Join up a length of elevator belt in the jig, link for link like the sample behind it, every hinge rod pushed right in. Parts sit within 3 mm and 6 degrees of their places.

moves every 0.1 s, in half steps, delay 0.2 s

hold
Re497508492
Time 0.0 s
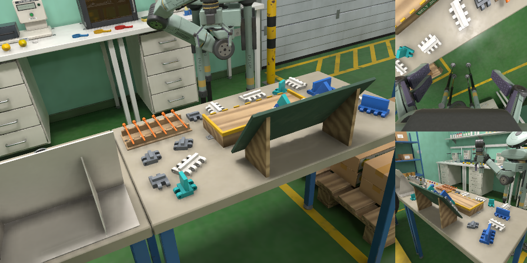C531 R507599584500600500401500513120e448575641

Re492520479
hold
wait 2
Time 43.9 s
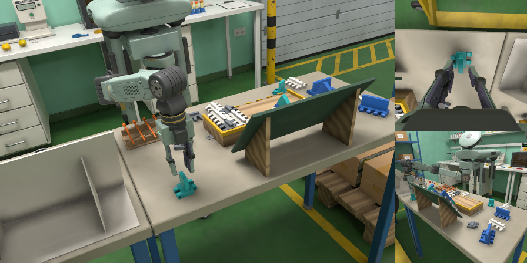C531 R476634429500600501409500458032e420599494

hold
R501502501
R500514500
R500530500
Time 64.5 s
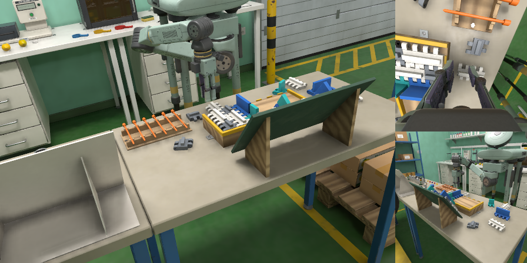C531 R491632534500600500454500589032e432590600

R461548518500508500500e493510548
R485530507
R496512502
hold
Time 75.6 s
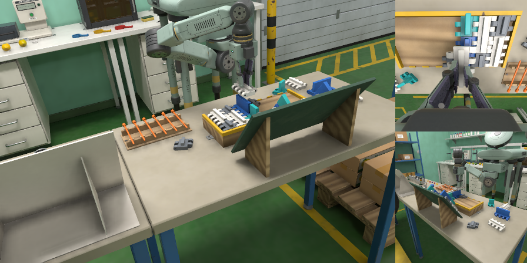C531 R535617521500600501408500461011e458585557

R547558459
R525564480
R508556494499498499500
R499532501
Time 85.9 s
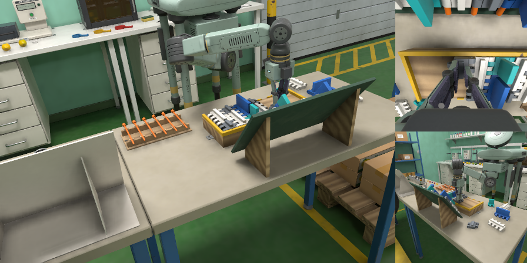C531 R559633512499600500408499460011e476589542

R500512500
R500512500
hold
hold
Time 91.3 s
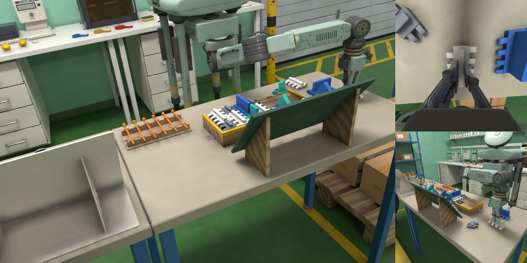C531 R632642544500600500468500595011e541590536

R406450485500446503500
R401454485500440503500
R399458484501438501500
R395470482501436501500
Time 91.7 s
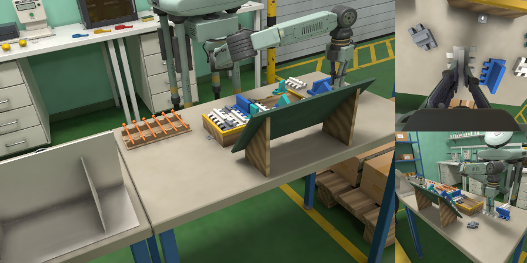C531 R615631541501600500439501579011e524587533

R394482481500436503500
R392490482500434503500
R392492482501434501500e403520506
R392494482501434501500e399506519
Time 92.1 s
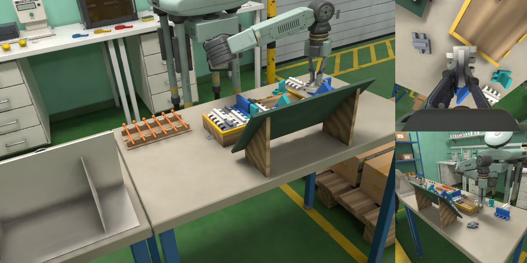C531 R594626538501600499411501545011e505592531

R392496482500434503500e396496530
R391500481500432503500e396494539
R392504482501434501500e400500543
R401508482501442501500e408500547
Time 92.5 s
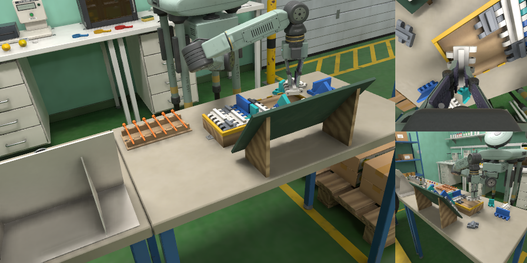C531 R572625534501600499400501499011e483592537

R418514485501454501500e427510538
R447526488500472503500e454516522
R477534492e476506513
R494526494e490498507
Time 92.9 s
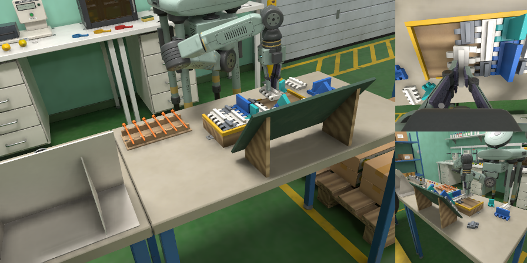C531 R553627530501600500407501462011e467594544

R500510497500500500500e496496504
hold
hold
hold
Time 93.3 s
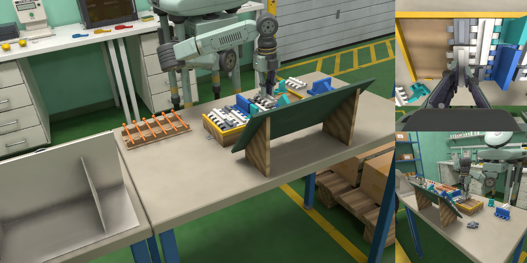C531 R552631529500600500408500460011e466594545

R500500500
R500502500
R500506500
R500510500
R499512499
R499512499
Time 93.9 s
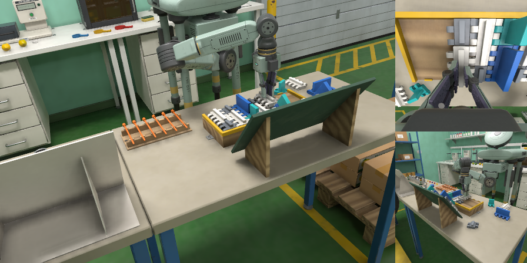C531 R552632529500600500408500460011e466594545

R500510500
R500510500
R500510500
R499510501
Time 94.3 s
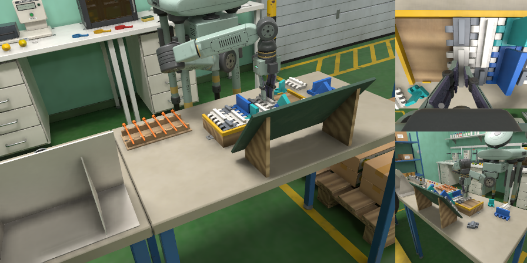C531 R552635529500600500408500461011e466596545

R499506501
R500502500
hold
hold
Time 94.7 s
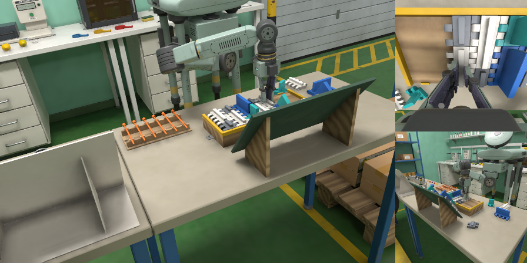C531 R552636529500600500408500461011e465596545

R500500500500500500521
hold
hold
hold
hold
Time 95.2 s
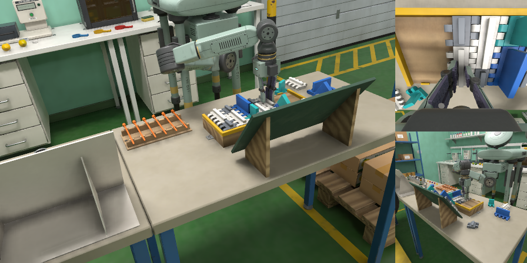C531 R552636529500600500408500461023e465596545

hold
R500498500
R501478501
R506458508500502500500
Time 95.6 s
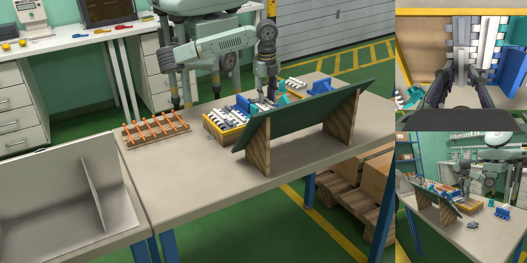C531 R552636529500600500408500461032e465596545

R516458529500514500500
R527472553500530500500
R540484574500548500500
R547492590500560500500e531448508
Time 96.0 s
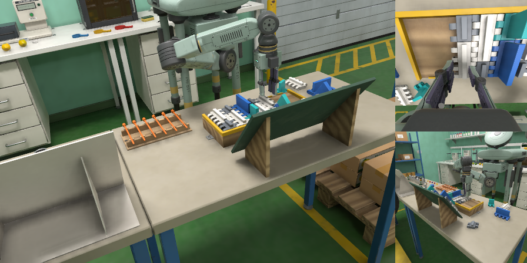C531 R555629535500600500405500470032e468590546

R551498594500566500500e544476486
R550500592501566499500e554502466
R550504592501566499500e560498469
R550508595501566499500e569492472
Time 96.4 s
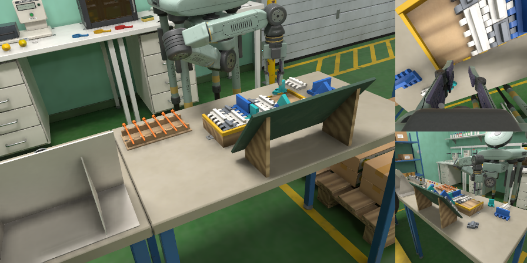C531 R564628553500600499401500514032e476584544

R549512591501562499500e574500469
R544516584501558499500e583512463
R534524560501540499500e569526466
R519530535503520500500e547536471
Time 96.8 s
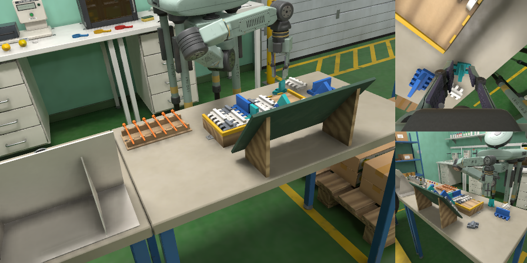C531 R574630572500600499417500555032e492583538

R507522515e522530480
hold
hold
hold
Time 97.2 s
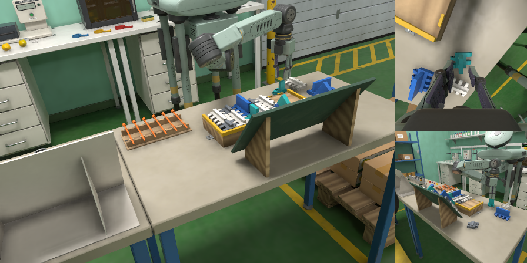C531 R577634577500600500422500562032e499588534

R501514499
R501530499
R501538499499498499500
R500536500
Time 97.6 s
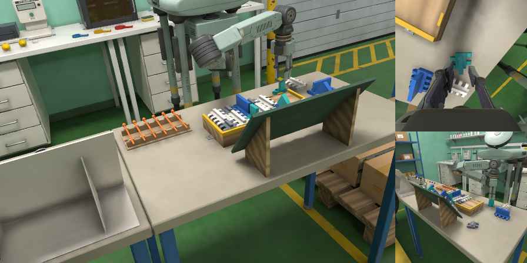C531 R577637577500600500422500562032e498589533

R500534500
R500528500
R500516500
R500508500500500500467
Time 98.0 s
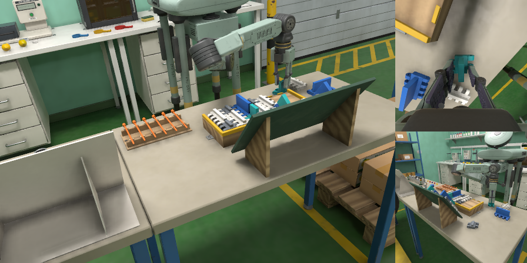C531 R577644577500600500421500562032e498592532

hold
hold
hold
hold
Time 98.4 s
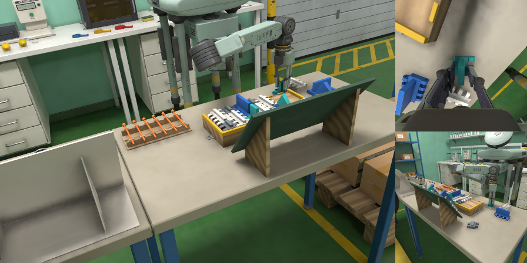C531 R577645577500600500421500562021e498592532

hold
hold
hold
R499496499
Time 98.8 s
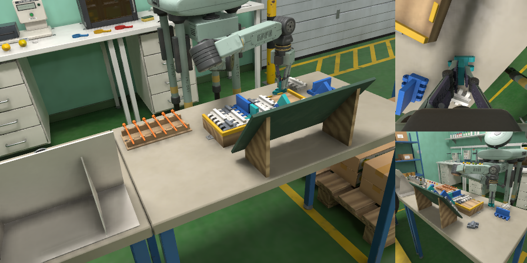C531 R577645577500600500421500562011e498592532

R499476499
R497452494500496500500
R490428476500484500500
R481418457500470500500
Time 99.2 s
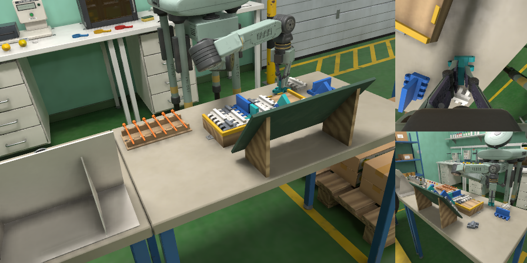C531 R576640576501600500421501561011e498591533

R472430440501454501500e465510505
R469452431500440503500e459508508
R469472429499434501500e452500515
R467484427499430501500e445492522
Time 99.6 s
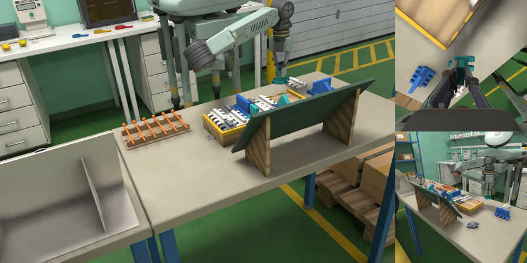C531 R572626565501600501406500535011e491593534

R466490426499430501500e444488527
R466494426499432501500e451496522
R470500430499438499500e458498521
R473506438499448499500e464496521
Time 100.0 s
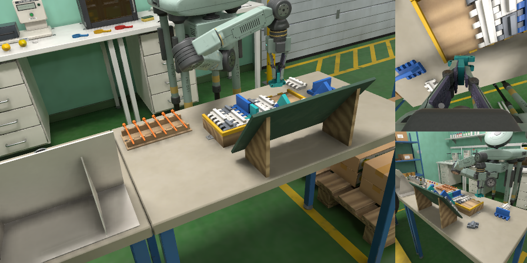C531 R565624550500600501401500486011e480592538

R479520455499466501500e473502513
R490532476499484501500e484514502
R497526492e491514497
R499510499
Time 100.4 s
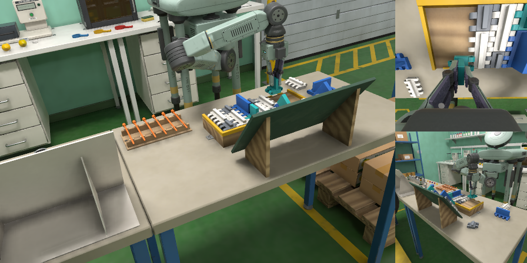C531 R561627540500600500408500461011e475593541

hold
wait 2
R501502501
R501504501
R500508500
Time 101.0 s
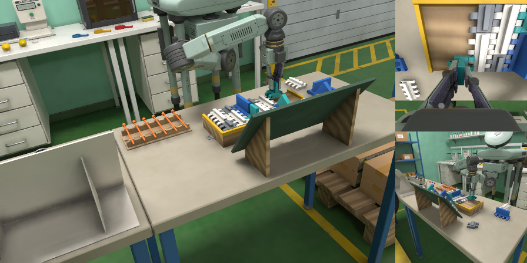C531 R561629540500600500408500461011e474594540

R500510500
R500510500
R501510499
R501510499
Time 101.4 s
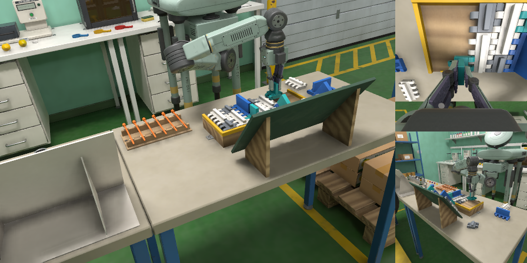C531 R561630540500600500408500461011e474594540

R500512500
R499512501
R499510501
R500506500
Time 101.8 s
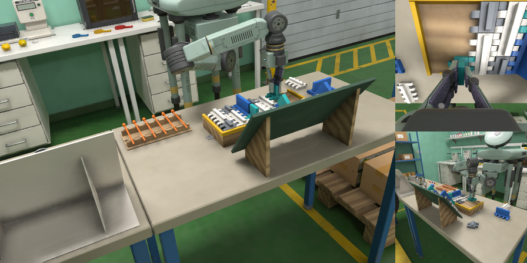C531 R561633540500600500408500461011e474596540

hold
hold
R500502500500498500521
hold
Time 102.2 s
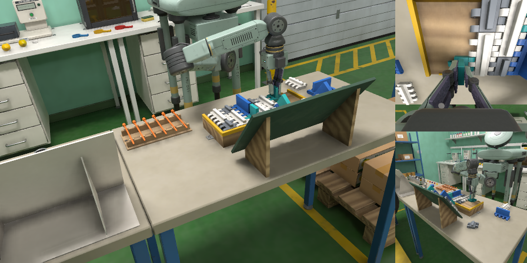C531 R561634540500600500408500461011e474596540

hold
hold
hold
hold
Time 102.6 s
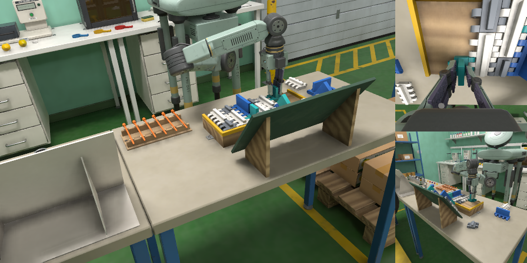C531 R561634540500600500408500460028e474596540

R500484500
R500458500
R510440504500506500500
R524434512500514500500
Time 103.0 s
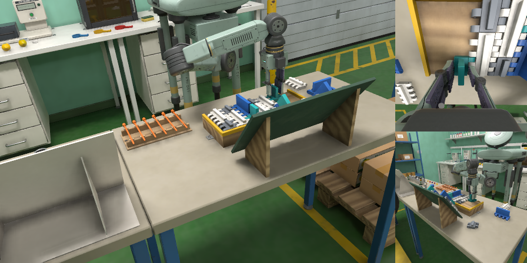C531 R561632540500600500408500460032e474595540

R544446523500528500500
R564470534500546500500e553430512
R576492539500560500500e564446503
R580504541500566500500e577484480
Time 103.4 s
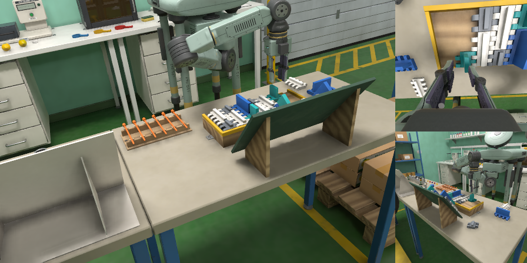C531 R567620543500600500404500474032e482583541

R582510542501568499500e583502471
R582514542500568497500e586510471
R579518542499568499500e589516474
R580520541500568500500e593518478
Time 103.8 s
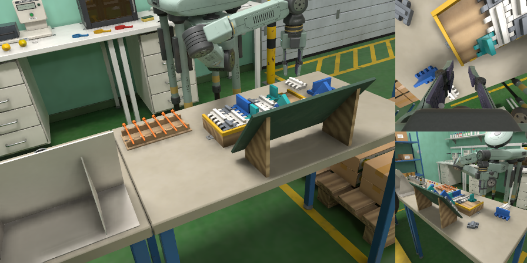C531 R584621552500600500402499520032e499581537

R580522541500568500500e590514487
R582522542500568497500e592516491
R580524544500566497500e586510500
R582528542500566497500e588516501
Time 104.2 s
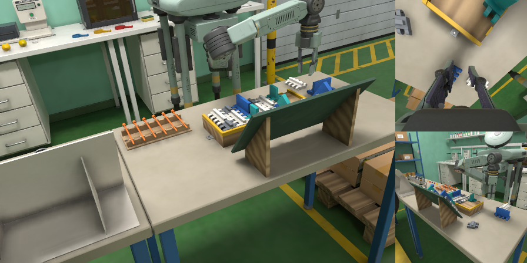C531 R600625561499600500422499563032e519584534

R567532534499552499500e574516504
R544536523500530500500
R523532511501514499500
hold
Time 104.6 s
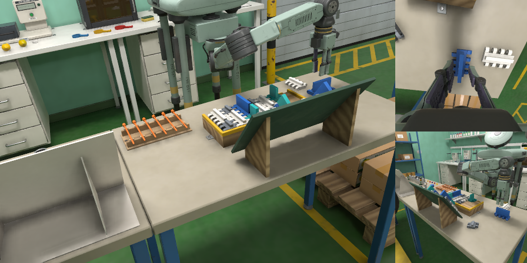C531 R615631569499600500454500589032e534587535

hold
hold
R500500500
R500508500
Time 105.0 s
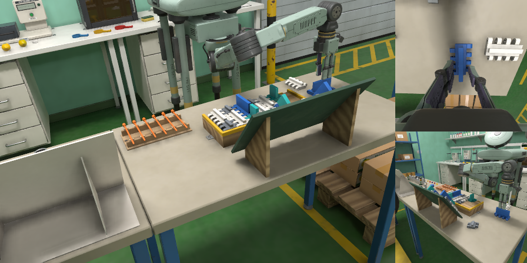C531 R617634570500600500457500590032e534588535

R500522500
R501534499
R501538499499500499500
R500536500
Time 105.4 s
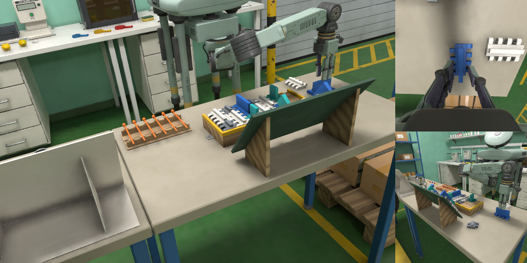C531 R617637570500600500457500590032e534589534

R500528500
R500522500
R500514500
R500506500500500500468
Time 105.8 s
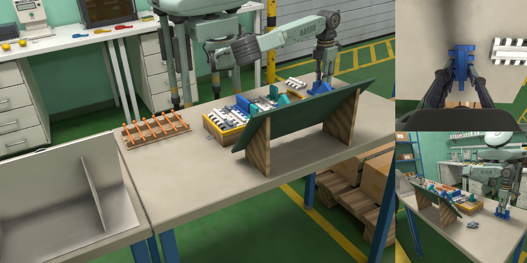C531 R617644570501600500457500590032e534592533

hold
hold
hold
hold
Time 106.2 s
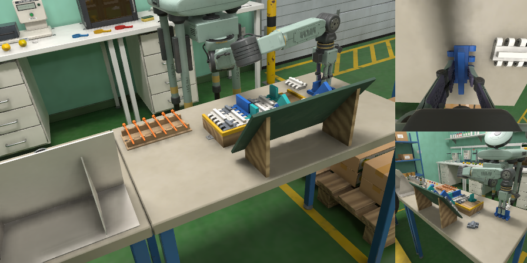C531 R617645570501600500457500590021e534592533

hold
hold
hold
R499488499
